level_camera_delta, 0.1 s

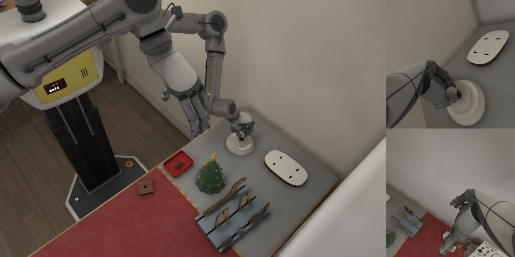R -9 461 419, 0 100 0, 67 0 -74, 104, tips 9 -10 133, 25 112 135, 7 113 135, -11 113 131. L 252 1029 785, 0 100 0, -93 0 -36, 13, tips 16 -36 133, 25 -66 135, 7 -65 135, -11 -61 132. Base. Camera 1111, 2 78 62, 100 -2 0

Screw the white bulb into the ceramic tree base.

L500500500500523500487t501485495i499510497m500507497r500500500 B500500500
